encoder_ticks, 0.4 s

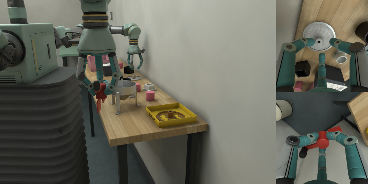R joints -26 127 30 108 -87 95 144, 412 -367 227, 0 0 -100, 75 66 0, 21, tips 0 -17 146, 16 10 146, -17 10 146. L joints 112 76 -116 77 -117 106 -140, 429 600 84, 0 -1 -100, -26 -97 1, 39, tips 0 28 147, 24 -14 146, -24 -14 146. Torso joints 297. Base. Camera 540 -920 395, -6 95 -30, 100 5 -2
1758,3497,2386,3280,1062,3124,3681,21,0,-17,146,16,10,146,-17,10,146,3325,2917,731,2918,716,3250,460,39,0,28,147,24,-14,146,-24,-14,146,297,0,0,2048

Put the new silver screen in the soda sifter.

1758,3497,2386,3281,1062,3125,3681,6,-1,-6,141,-3,2,136,3,2,135,3281,2921,735,2911,738,3195,474,40,0,28,147,24,-14,146,-24,-13,146,297,0,0,2048
